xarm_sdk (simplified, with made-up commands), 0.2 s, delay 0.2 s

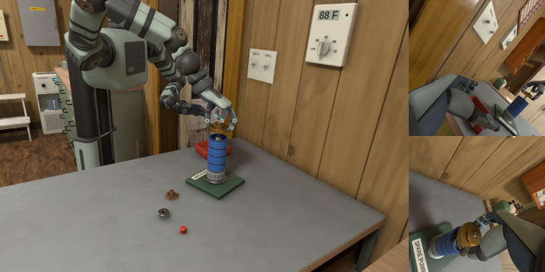R 558 -242 200, -1 1 -100, 100 5 0, 49, tips 12 8 104, 20 70 105, 6 69 105, -8 36 47. L 369 60 132, 40 -92 -3, -92 -40 -1, 80, tips 12 7 104, 18 -86 105, 3 -85 105, -10 -86 102. Base. Camera 752 -984 470, -29 88 -37, 95 32 4
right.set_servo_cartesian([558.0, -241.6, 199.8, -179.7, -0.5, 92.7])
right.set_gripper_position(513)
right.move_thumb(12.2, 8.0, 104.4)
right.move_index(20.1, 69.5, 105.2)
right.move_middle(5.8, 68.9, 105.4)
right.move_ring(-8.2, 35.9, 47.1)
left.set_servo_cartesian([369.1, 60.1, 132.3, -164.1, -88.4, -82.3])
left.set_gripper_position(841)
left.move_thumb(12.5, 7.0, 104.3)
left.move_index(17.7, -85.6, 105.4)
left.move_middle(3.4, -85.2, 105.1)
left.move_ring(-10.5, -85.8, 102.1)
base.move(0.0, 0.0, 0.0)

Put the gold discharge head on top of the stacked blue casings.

right.set_servo_cartesian([557.7, -241.9, 177.8, -179.7, -0.5, 92.7])
right.set_gripper_position(354)
right.move_thumb(13.7, 25.5, 102.5)
right.move_index(19.6, 62.1, 104.5)
right.move_middle(5.5, 59.8, 103.4)
right.move_ring(-8.1, 35.6, 47.4)
left.set_servo_cartesian([368.9, 60.4, 132.4, -161.7, -88.4, -84.7])
left.set_gripper_position(837)
left.move_thumb(12.5, 7.0, 104.6)
left.move_index(17.7, -85.0, 105.5)
left.move_middle(3.4, -85.9, 105.1)
left.move_ring(-10.4, -85.6, 102.0)
base.move(0.1, 0.0, 0.0)
